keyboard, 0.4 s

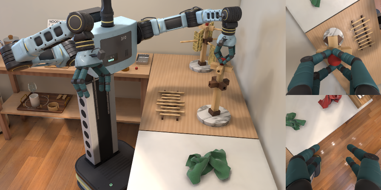R -160 466 776, 17 92 -35, -71 -14 -70, 66, tips 19 -41 131, 19 41 131, -19 41 131, -19 -41 131. L 391 554 1212, 0 100 0, -82 0 57, 0, tips 22 3 127, 19 -12 130, -19 2 125, -19 12 130. Base. Camera 897, 0 53 85, 100 0 0

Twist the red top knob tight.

L> a1 r1 w1 q7 z24 thumb 2 20 6 index 0 -25 9 middle 0 -27 8 ring 0 25 8
